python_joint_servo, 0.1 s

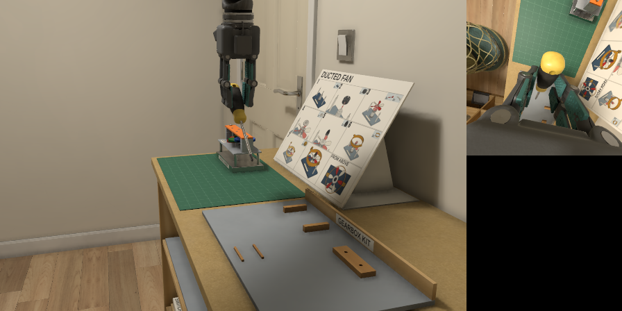R joints 166 4 -19 103 5 -60 112, 658 -407 233, 4 5 -100, 73 -69 0, 32. Torso joints 484. Base. Camera -169 -917 360, 82 52 -25, 53 -85 -1
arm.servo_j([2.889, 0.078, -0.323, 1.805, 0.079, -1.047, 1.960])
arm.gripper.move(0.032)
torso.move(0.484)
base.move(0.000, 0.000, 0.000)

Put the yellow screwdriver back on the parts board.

arm.servo_j([2.881, 0.030, -0.385, 1.871, 0.006, -1.043, 1.947])
arm.gripper.move(0.020)
